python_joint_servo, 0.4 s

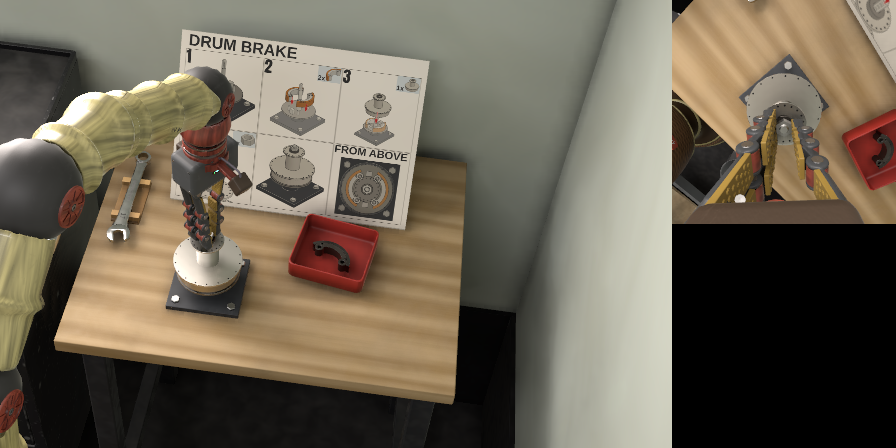R joints -6 8 25 87 0 60 -70, 598 64 145, 0 0 -100, 97 -24 0, 16. Torso joints 100. Base. Camera -323 -588 1447, 60 28 -75, 49 -87 7
arm.servo_j([-0.110, 0.141, 0.442, 1.511, 0.001, 1.048, -1.220])
arm.gripper.move(0.016)
torso.move(0.100)
base.move(0.000, 0.000, 0.000)

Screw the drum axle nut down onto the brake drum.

arm.servo_j([-0.112, 0.139, 0.443, 1.513, -0.002, 1.044, -0.274])
arm.gripper.move(0.010)
